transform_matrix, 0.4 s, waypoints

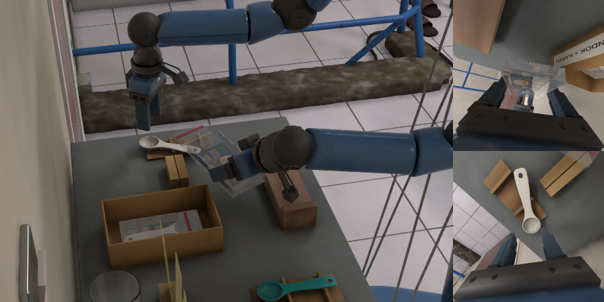R 638 -298 83, 3 -3 -100, 59 81 -1, 51. L 518 -40 104, 27 -72 -64, 93 36 0, 82. Base. Camera 875 1126 1025, -23 -78 -59, -96 29 -1
right matrix: -0.806 0.591 0.029 0.638 0.590 0.807 -0.033 -0.298 -0.042 -0.009 -0.999 0.083; gripper: 0.051
left matrix: -0.230 0.934 0.273 0.518 0.592 0.357 -0.722 -0.040 -0.772 -0.004 -0.635 0.104; gripper: 0.082
base: 0.000 0.000 0.000

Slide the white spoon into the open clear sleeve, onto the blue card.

right matrix: -0.815 0.579 0.022 0.644 0.579 0.815 0.018 -0.294 -0.008 0.027 -1.000 0.023; gripper: 0.064
left matrix: -0.230 0.934 0.273 0.519 0.592 0.357 -0.722 -0.040 -0.772 -0.004 -0.635 0.104; gripper: 0.080
